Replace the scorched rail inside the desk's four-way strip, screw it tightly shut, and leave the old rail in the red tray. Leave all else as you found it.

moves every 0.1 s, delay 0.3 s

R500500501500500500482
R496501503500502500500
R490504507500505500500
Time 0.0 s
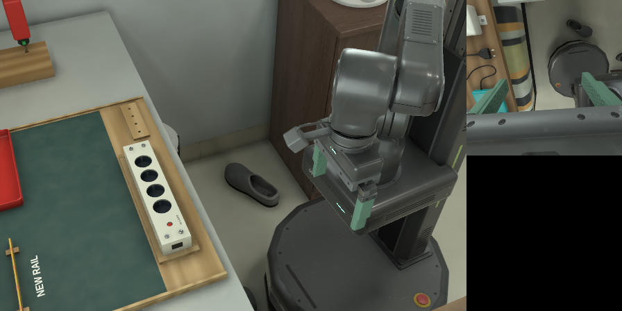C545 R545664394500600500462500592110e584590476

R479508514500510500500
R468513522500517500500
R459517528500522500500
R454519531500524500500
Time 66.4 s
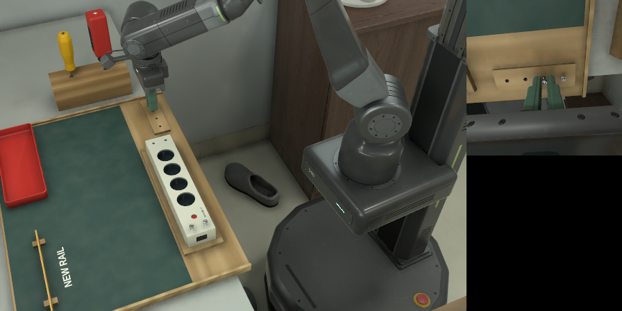C545 R455715510500600500462500593008e530605491

R501502499
R501502500
hold
hold
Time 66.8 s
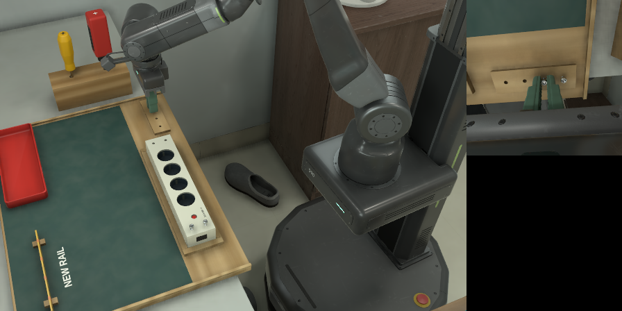C545 R455717510500600500462500593008e529606491

R502499500500500500511
hold
hold
hold
R501498499
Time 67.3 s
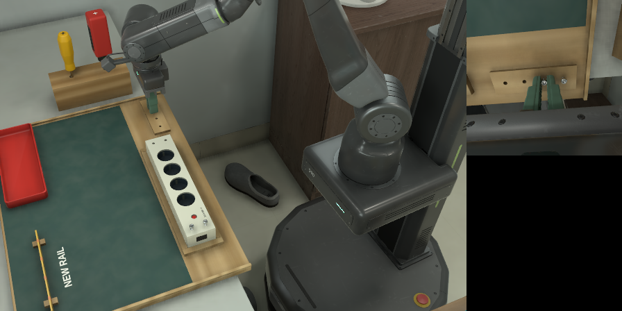C545 R455717510500600500462500593008e529606491

R501491499
R501483498
R505477489
R509474477
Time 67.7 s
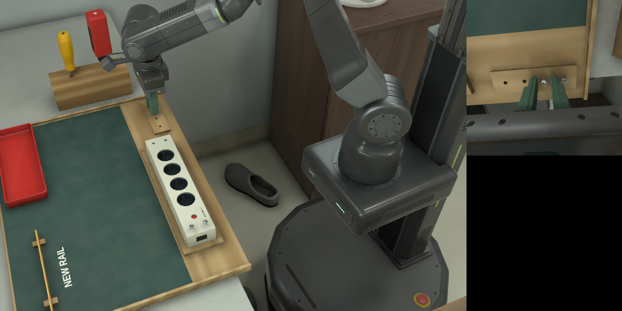C545 R455716510500600500462500593019e529606491

R515476462
R519482449
R520488442
R520492441
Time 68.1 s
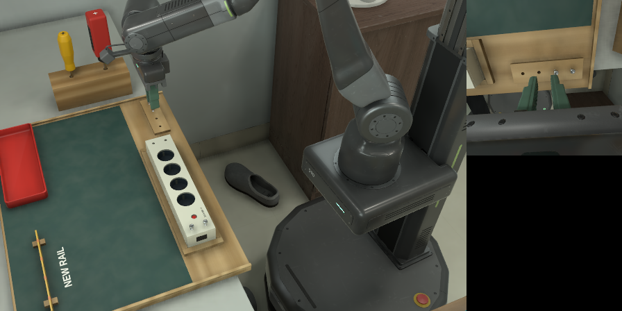C545 R458706501500600500462500593019e537601486

R520495441
R520497440
R519498440
R519498440
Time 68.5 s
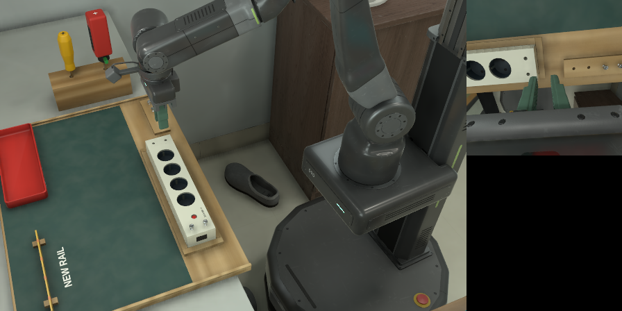C545 R466702475500600500462500593019e546597478

R519498440
R518498440
R518497440
R518497441
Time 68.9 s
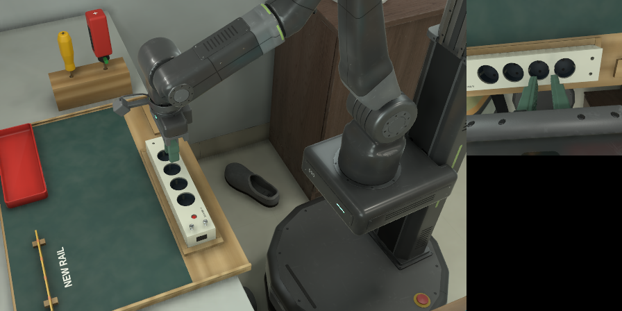C545 R474701449500600500462500593019e551597470

R518498445
R515500452
R510504467
R506509482
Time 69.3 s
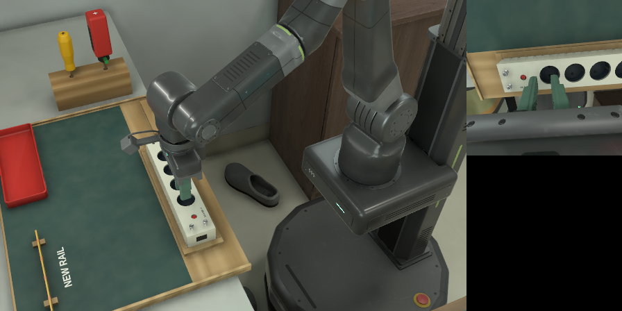C545 R481701423500600501462500593019e553598461

R503512494
R501511499
R501509501
R501508501
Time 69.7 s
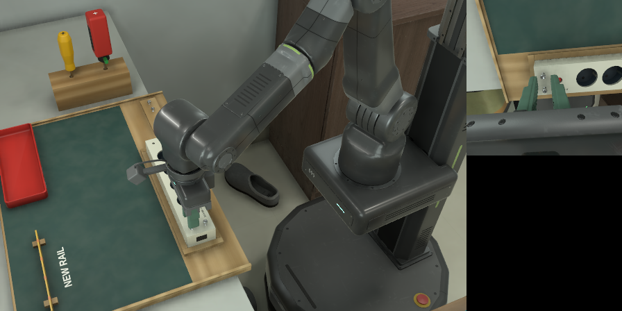C545 R484704413500600500462500593019e553600455

R500505501
R500501501500501501481
hold
R501499501500500500500
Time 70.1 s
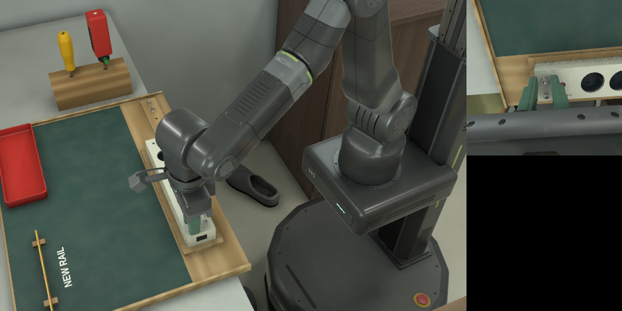C545 R484708413500600500462500593019e551601454

hold
hold
hold
R501499501
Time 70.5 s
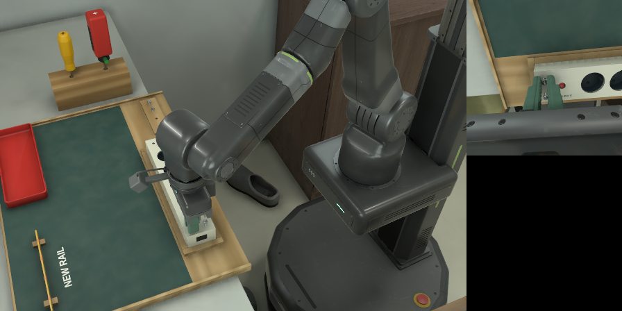C545 R484708413500600500463500593008e551601454

R501494501
R500489501
R500487501
R501488500
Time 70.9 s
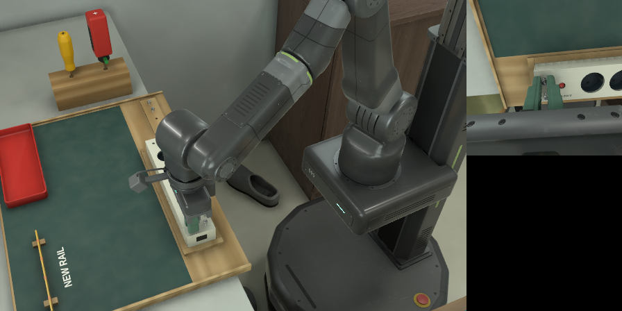C545 R484707413500600500463500593008e552600455

R501492500
hold
hold
R501499501
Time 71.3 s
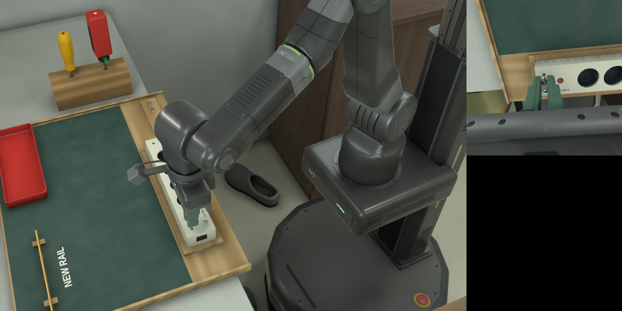C545 R484702413500600500463500593008e553599456

hold
hold
R500499501
hold
hold
R501499501
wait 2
R498499508
R495499519
R491499534
R487499547
